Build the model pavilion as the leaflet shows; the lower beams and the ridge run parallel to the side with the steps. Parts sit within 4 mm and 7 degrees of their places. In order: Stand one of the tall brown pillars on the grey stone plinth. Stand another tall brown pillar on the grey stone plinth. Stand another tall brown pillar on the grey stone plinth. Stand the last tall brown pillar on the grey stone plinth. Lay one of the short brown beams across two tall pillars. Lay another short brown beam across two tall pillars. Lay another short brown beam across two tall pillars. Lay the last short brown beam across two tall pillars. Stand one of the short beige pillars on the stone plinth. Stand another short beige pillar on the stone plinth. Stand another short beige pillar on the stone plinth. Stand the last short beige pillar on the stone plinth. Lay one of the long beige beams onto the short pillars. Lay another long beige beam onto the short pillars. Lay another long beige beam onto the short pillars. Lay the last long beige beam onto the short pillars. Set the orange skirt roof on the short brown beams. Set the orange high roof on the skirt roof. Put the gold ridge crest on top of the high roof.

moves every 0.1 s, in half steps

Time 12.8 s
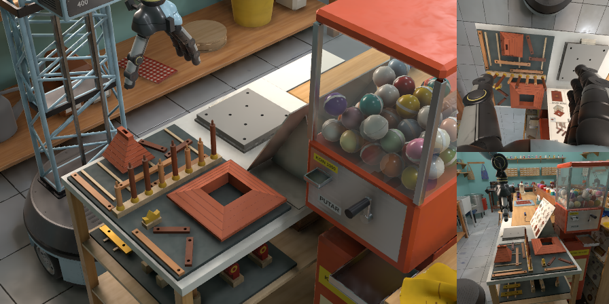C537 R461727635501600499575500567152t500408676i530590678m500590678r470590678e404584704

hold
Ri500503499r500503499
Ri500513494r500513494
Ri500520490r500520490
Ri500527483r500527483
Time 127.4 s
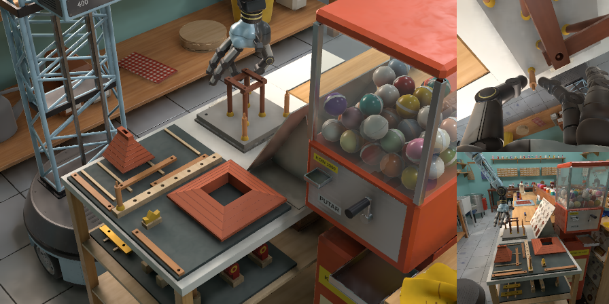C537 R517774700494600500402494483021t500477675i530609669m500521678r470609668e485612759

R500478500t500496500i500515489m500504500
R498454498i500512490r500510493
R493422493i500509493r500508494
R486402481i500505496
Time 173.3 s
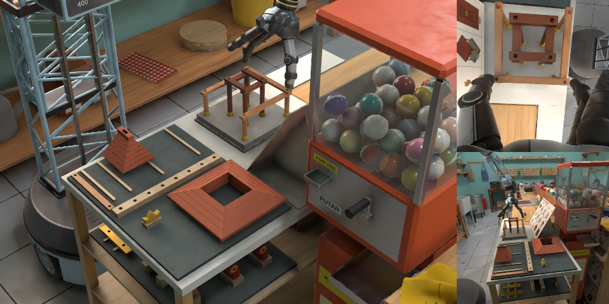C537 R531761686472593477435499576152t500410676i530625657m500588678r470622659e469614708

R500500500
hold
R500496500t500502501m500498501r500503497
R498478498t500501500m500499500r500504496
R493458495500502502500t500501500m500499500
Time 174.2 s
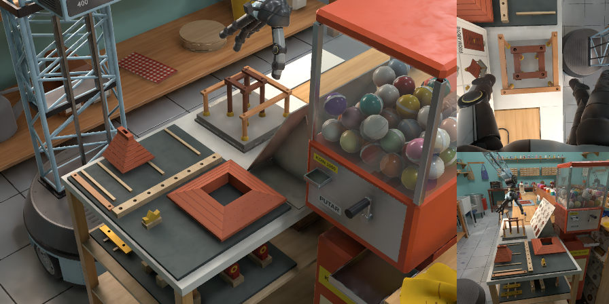C537 R521748678469593481447499585151t500412676i530625657m500586678r470621660e459605707

R416498429498560504500
R422504434500564504500r500503497
R425508438500564504500
R423508438500564504500
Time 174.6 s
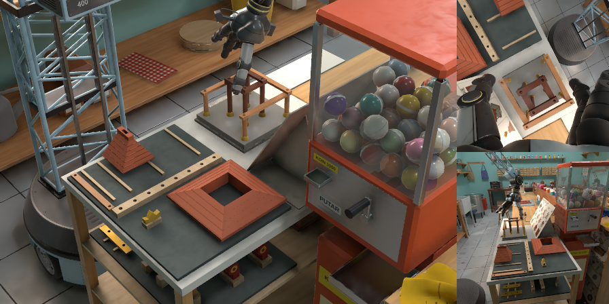C537 R504748664462592497490499600151t500412676i530625657m500586678r470620661e452605699

R423508438500564504500r500503497
R425508438500564502500
R423508438500564502500r500503497
R423508438500562502500r500503497
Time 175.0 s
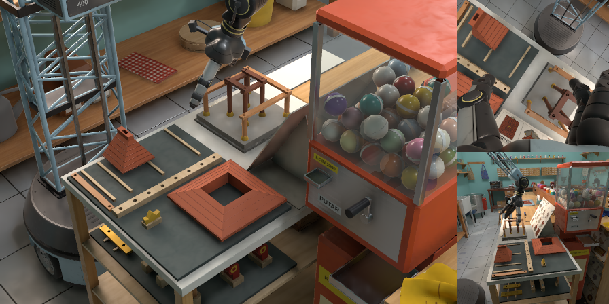C537 R489750653463592514532499595151t500412676i530625657m500586678r470619662e445607690

R423508438500562502500r500506495e464512462
R423508438502564502500
R423508440502564502500r500505496
R421508438502564502500r500503497
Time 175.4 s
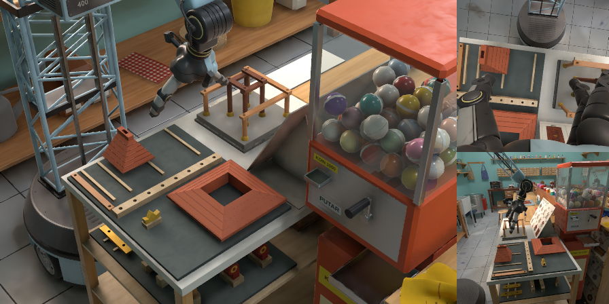C537 R471752638474591532576499565151t500412676i530625657m500586678r470623658e436610682

R421508440502562502500
R421508440502562502500
R421508440502564502500
R419508440502564500500
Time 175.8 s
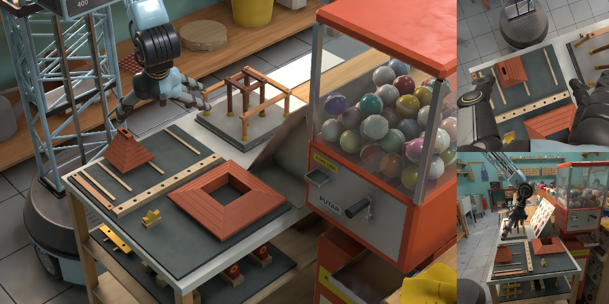C537 R455754625490590542597500523151t500412676i530625657m500586678r470624657e424613673

R421508440502562500500
R419508440502562500500
R421512442502564500500
R419514442500564500500
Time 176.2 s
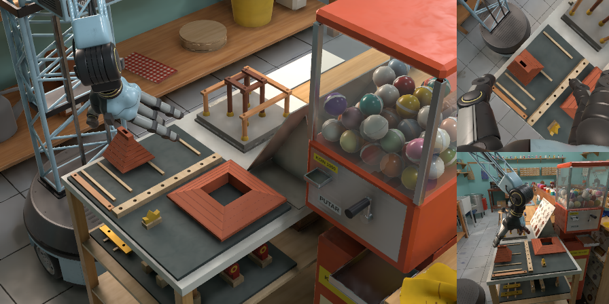C537 R440755614508589544598500482151t500412676i530625657m500586678r470625657e411617666

R421522444500564498500
R421534444502562498500e445524474
R426552446502556498500
R434568451500548498500
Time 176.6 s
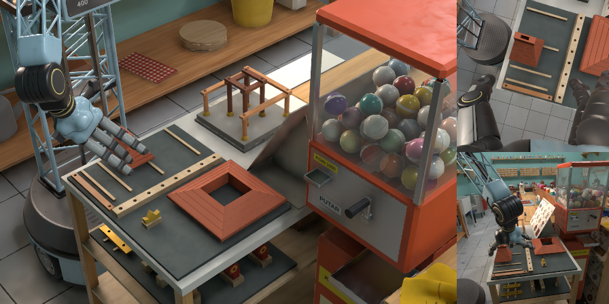C537 R422763600530588536577500436151t500412676i530625657m500586678r470625657e400623660

R452578467500534500500
R472574483498520500500
R491558495498508500500
R500538500
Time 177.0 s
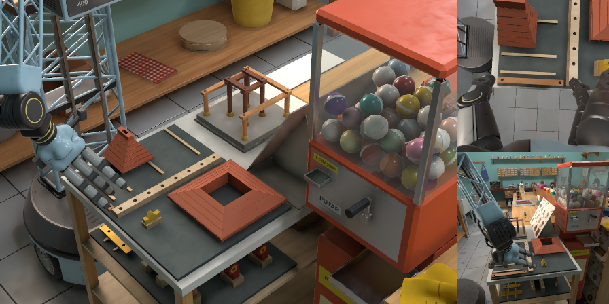C537 R415778595536588530564500423151t500412676i530625657m500586678r470625657e394632654

R502520500498500500500
R502510500
hold
R500500502
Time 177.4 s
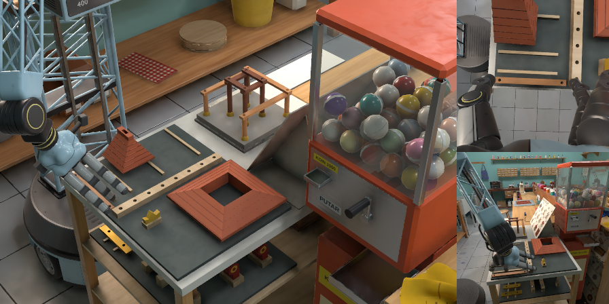C537 R415781595536588530564499423151t500412676i530625657m500586678r470625657e394634653

hold
hold
hold
R498518500
R498536502
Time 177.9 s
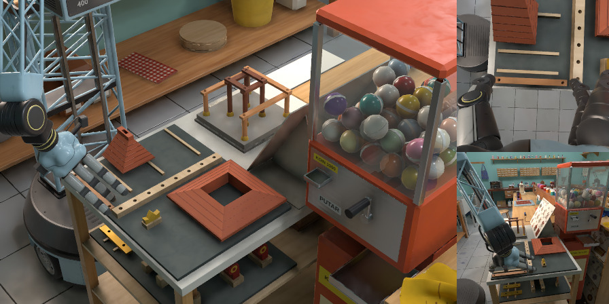C537 R415782595536588530564499423151t500412676i530625657m500586678r470625657e394635652

R498542502
R500530500
R500516500
hold
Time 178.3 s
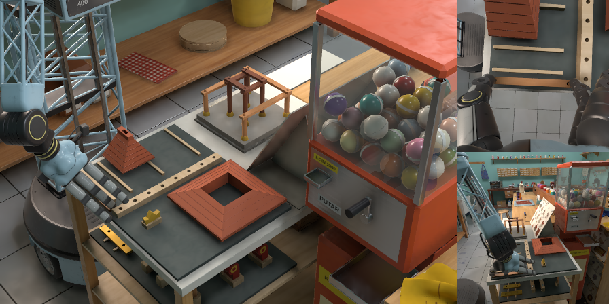C537 R415788595536588530564499423151t500412675i530625657m500586677r470625657e393639650

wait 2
Rt500504500m500496500
Rt500506500m500494500
R500506500
Rt500506501m500493501
Rt500506501m500492501
Rm500492501
Rm500496501
Rt500505501
Rt500504502i500499501m500489503r500499501
Rt500509503i500495504m500481504r500493506
Rt500513504i500491508m500474504
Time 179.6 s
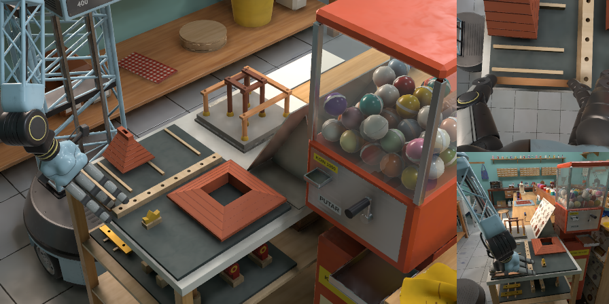C537 R415788595536588530564500423143t500416675i530623658m500582677r470623658e393639650

Rm500475504r500492506
R500504502i500492506r500492506
Ri500492506r500492506
Ri500492506r500492505
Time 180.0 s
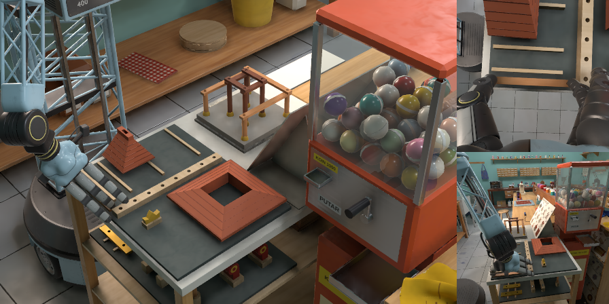C537 R415788595536588530564500423143t500416676i530613667m500582677r470613666e393639650

Ri500492505r500492505
Ri500496503r500492505
Rr500492505
R500496502i500498501r500492504
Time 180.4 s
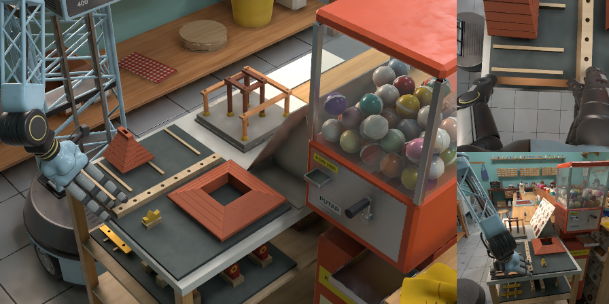C537 R415788595536588530564500423143t500416676i530607671m500582677r470604672e393639650

R500482502i500500499
R502462504r500496502
R505444506m500476504r500496502e508460521
R516428520e514442533
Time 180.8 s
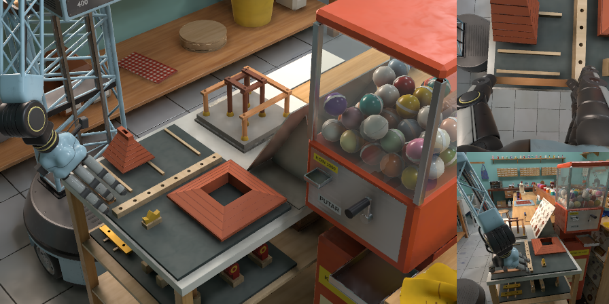C537 R415781596536588529564499423143t500414675i530602674m500581677r470597676e394634653

R531414541e519422548
R545414561e522414558
R557426578e527416561
R568442587e531424563
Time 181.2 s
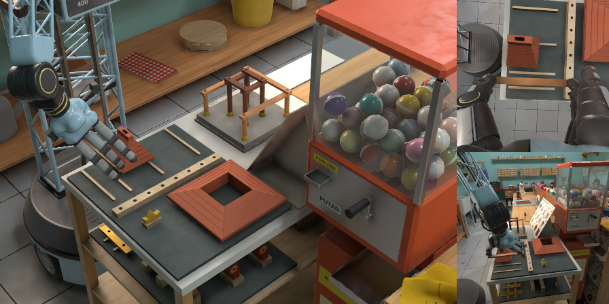C537 R422766605536589529564499423143t500414675i530602674m500580678r470595677e398616665

R573454595e531434561
R577462596e531442559
R580466592502498500500e532448557
R586472585e534458553
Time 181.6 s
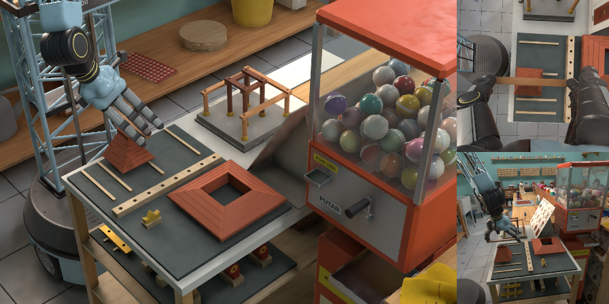C537 R440756628536589529564499423143t500414675i530602674m500580678r470595677e405603678

R593476582e535464548
R601482574e539472542
R606488567e542482534
R611496558e545492525
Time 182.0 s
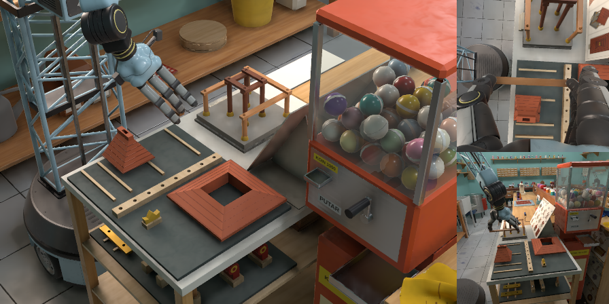C537 R461752644536589530565499424143t500414675i530602674m500580678r470594677e413597687

R616500548500498500500e550500517
R617506542e553508508
R615510536e553514504
R602516531500500498500e550518501
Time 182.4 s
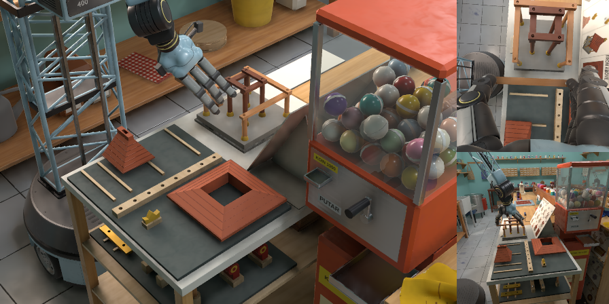C537 R486753653535589530565500424143t500414675i530602674m500580678r470594677e425598690

R583522525
R558528518
R531528509
R510522503
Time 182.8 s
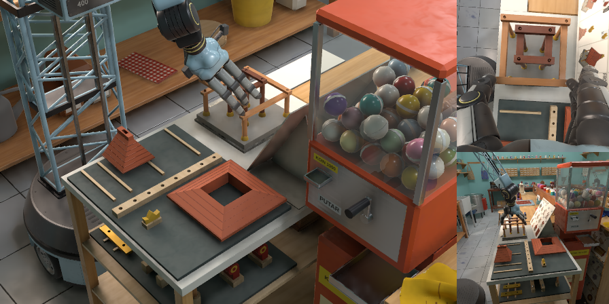C537 R499758658535588530565500424143t500414675i530602674m500580678r470594677e433602688

R502510500
R500504500
hold
hold
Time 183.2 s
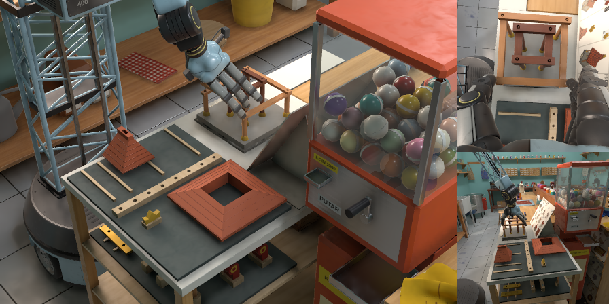C537 R500760658536588530565499424143t500414675i530602674m500580678r470594677e433603687

hold
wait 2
R500508496
R499518494
R500522496
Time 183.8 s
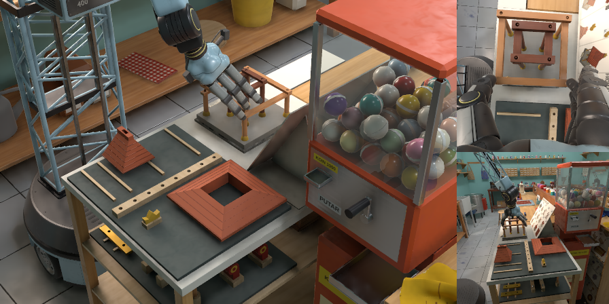C537 R500762657536588530565499424143t500414675i530602674m500580678r470594677e433605686

R500518498
R498510500
hold
hold
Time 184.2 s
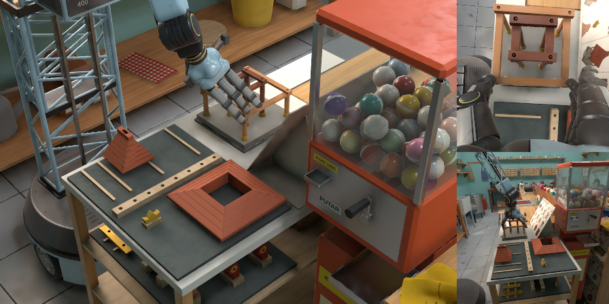C537 R500764657536588530565499424143t500414675i530602674m500580678r470594677e433606684

hold
R500498500t500514504i500503498m500479504r500503498
Rt500507503i500513491m500490504r500514492
Rt500501501i500520485m500501501r500524486
R500498500t500498500i500518487m500505500r500521487
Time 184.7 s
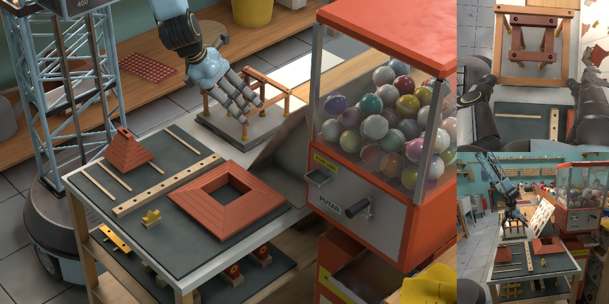C537 R500764657536588530565499424142t500415676i530608670m500580679r470608669e433606684

R500496500t500497500m500506499r500515488
R500494500
R500490500t500499500i500505496m500502500r500503497
R500488500i500505496
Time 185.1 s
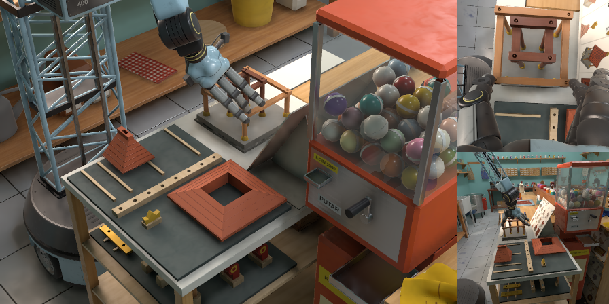C537 R500763657536588530565499424151t500411676i530618663m500586678r470617663e433605685

Ri500505496
Ri500505495m500499500r500505496
hold
Rr500506495
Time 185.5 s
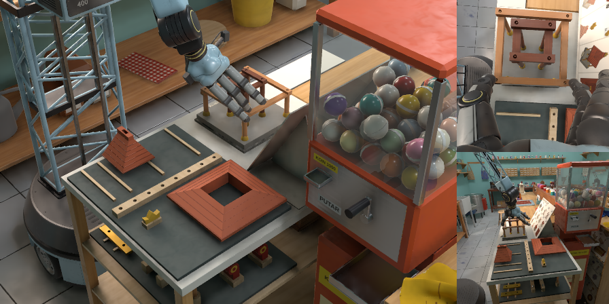C537 R500762657536588530565499424150t500412676i530623658m500585678r470619662e433605686

R500496500i500501499r500505496
R500488500r500505496
R500478500
R500476500
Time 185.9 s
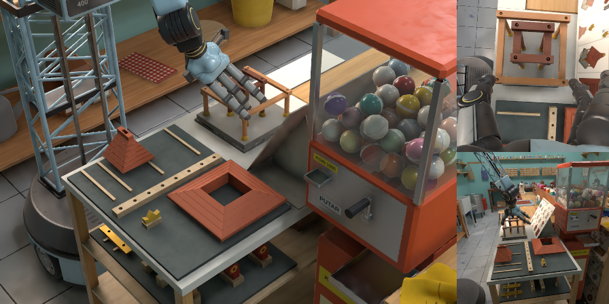C537 R500759657536588530565499424150t500412676i530625657m500585678r470623658e432603687

R500480500r500502498
R500490500
R500496500
hold
hold
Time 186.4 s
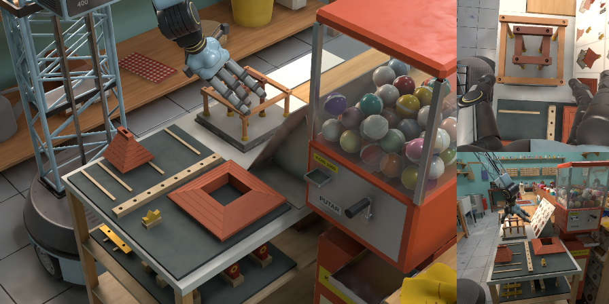C537 R500757657536588530565499424150t500412676i530625657m500585678r470623659e432602689

Ri500499502m500501500r500501499
Rt500498500i500491508m500502500r500494505
Rt500497500i500478515m500503500r500485511
Rt500496500i500471518m500504500r500477515
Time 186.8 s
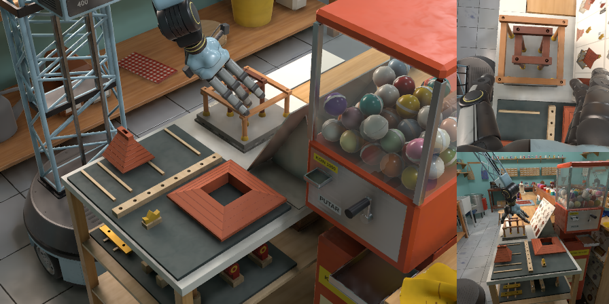C537 R500757657536588530565499424152t500410676i530609669m500588678r470610669e432602689

Rt500497500i500477513r500481511
Ri500486506r500491504
Ri500493503r500500499
Rr500504497
Rr500504497
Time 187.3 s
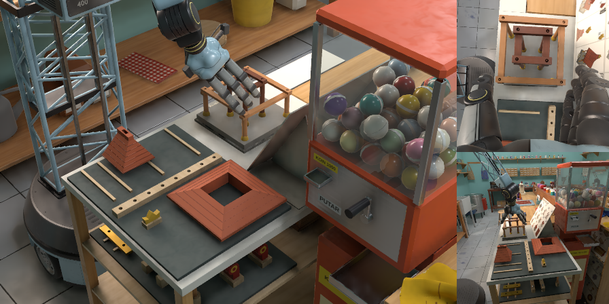C537 R500757657536588530565499424152t500407676i530591678m500591678r470590680e432602689

R497500490t500504500i500496500m500496500r500497498
R495504470500502502500t500507500i500493500m500493500r500494497
R490508443500512504500t500509500i500491500m500491500r500491497
R487512419499524510500t500510500i500490500m500490500r500494498
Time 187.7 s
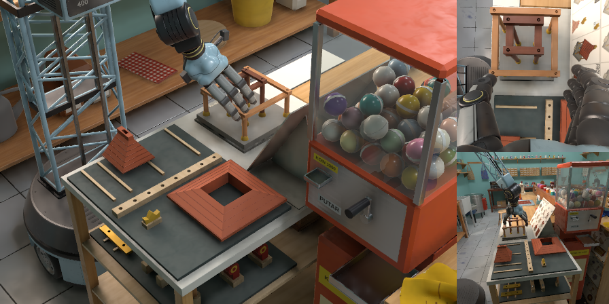C537 R498758648536589528561501421143t500416676i530581678m500581678r470580679e432604687

R482512405500538516500t500509500i500490500m500490500r500494499
R483512403500548520500t500508500i500490500m500490500r500492500
R484512405502554522500t500507499i500490499m500490499r500490499
R486512405504556522500t500506500i500489500m500489500r500489500
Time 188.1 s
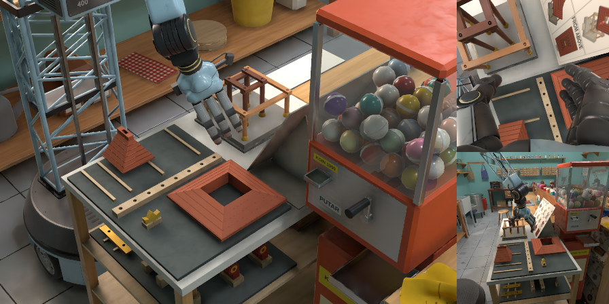C537 R494760627530593519529510405119t500425676i530568678m500568678r470570678e439609685

R486512405508556521500t500507499i500489500m500489500r500489500
R485514403510556519500t500507499i500489500m500489500r500489500e551550484
R485514403512556519500t500508499i500489500m500489500r500489500
R483514403514556517500t500509500i500490500m500490500r500489500
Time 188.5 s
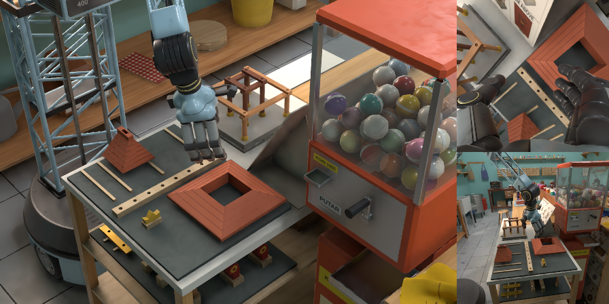C537 R491763607524596516486520403098t500433676i530555678m500555678r470556678e449620681

R483514401516558514500t500509500i500495500m500495500r500495500
R481514401515558512500t500510500i500496500m500496500r500495500
R483514401517556510500t500510500
R483516401519556508500t500501500
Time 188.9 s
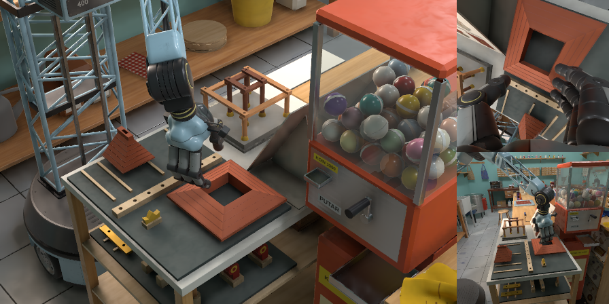C537 R488766586522595520446529421083t500444676i530550678m500550678r470551678e452636670

R484522407517550504500t500507500i500494500m500494500r500494500
R483530419512536501500t500502500i500499500m500499500r500499500
R490532445506520499500
R495532470502510500500t500502500i500502500m500502500
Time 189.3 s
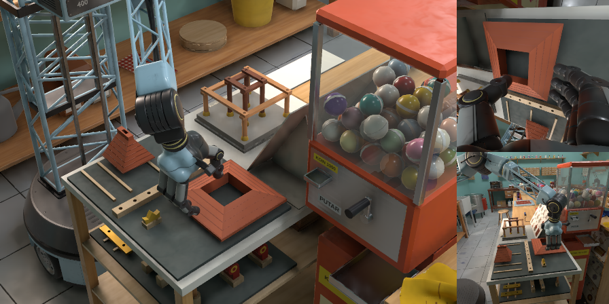C537 R485772571525594523429534439079t500446676i530548678m500548678r470549678e448655658

R499522488
R500512496i500501500m500501500
hold
hold
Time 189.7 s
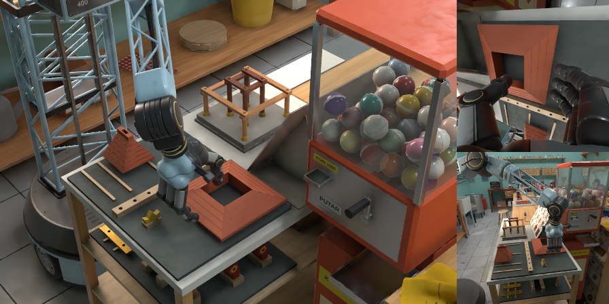C537 R485775570526594522428534439078t500448676i530549678m500549678r470549678e447659657

hold
hold
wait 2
R500522504500502500500t500501500i500499500m500499500r500499500
R500544504t500504500i500498500m500498500r500498500
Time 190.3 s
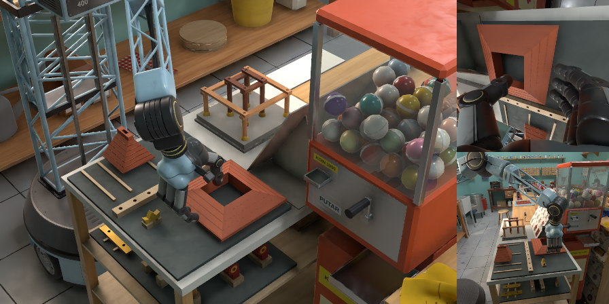C537 R485776570526594522428534440078t500448676i530549678m500549678r470549678e447659657

R500550504t500501500i500499500m500499500r500499500
R500538500t500502500i500499500m500499500r500499500
R500520500t500501500
Rt500501500
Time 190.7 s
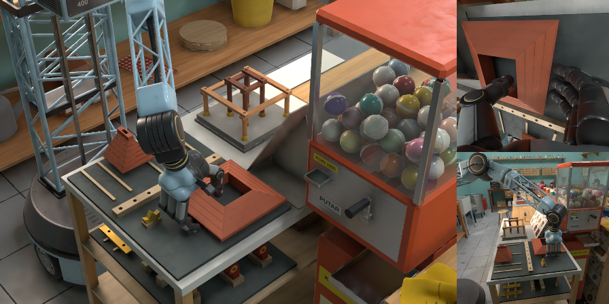C537 R485784571526594522428534440075t500450676i530548678m500548678r470548678e448664655

R500500500t500500499
Rt500499500
Rt500502500i500498500m500498500r500498500
R500502500t500505500i500495500m500495500r500495500
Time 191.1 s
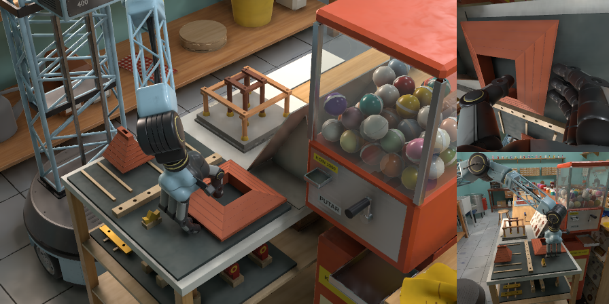C537 R485784571526594522428534440073t500450676i530547678m500547678r470547678e448664655

Ri500495500m500495500r500495500
Rt500505500i500495500m500495500r500495500
R500500500t500505500i500495500m500495500r500495500
Rt500505500i500495500m500495500r500500499
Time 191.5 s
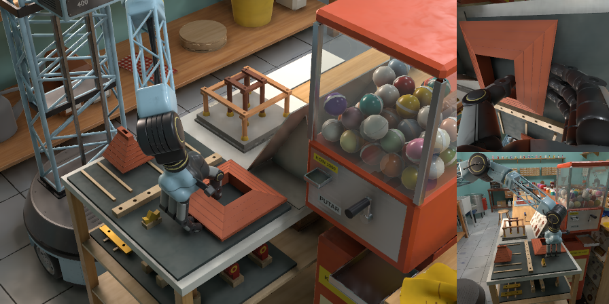C537 R485785571526594522428534440062t500456676i530541678m500542678r470542678e447664655

Rt500501500i500499500m500499500r500499500
Rt500504500i500498500m500498500r500497500
Rt500509499i500496499m500496499r500495500
Rt500512498i500494499m500493499r500494499
R500498500i500493499r500494499
R496488500t500512498i500492499m500492499r500492499
R494476501
R490454501
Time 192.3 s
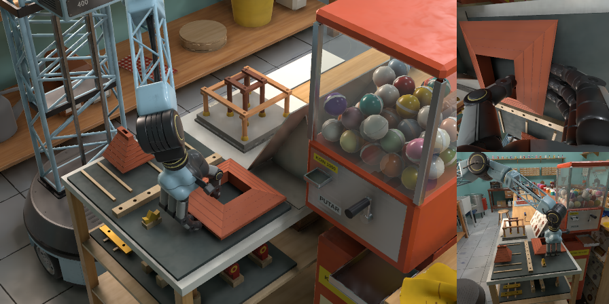C537 R484783571526594521427533440060t500458676i530541678m500541678r470541678e447662656

R484434504r500493499e498454514
R471410515502500498500
R461396532
R453394551e497392551
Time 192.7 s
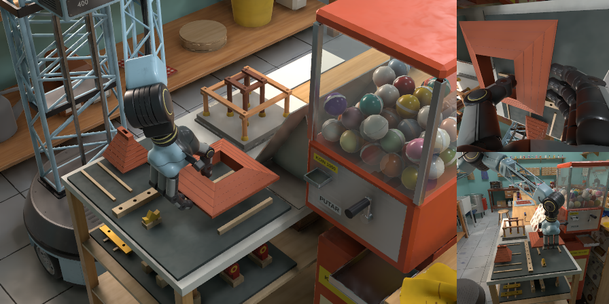C537 R479766574526594521427534440060t500458676i530541678m500541678r470541678e446647661

R449404570
R462420593502496500500
R477434607502490500500
R510452614504472500500
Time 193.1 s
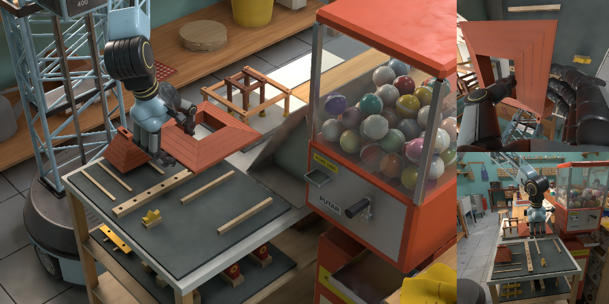C537 R470749592526594521429533438060t500458676i530541678m500541678r470541678e445623676

R544470610504452502500
R567486599504440502500
R574492592504434502500e543490542
R580494586504430500500
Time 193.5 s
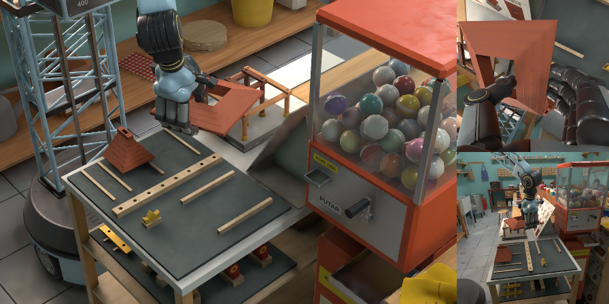C537 R482745614515594530458533415060t500458676i530541678m500541678r470541678e451615687

R585498581502430500500
R587502579502430500500
R589504579504432500500
R589504579504432502500
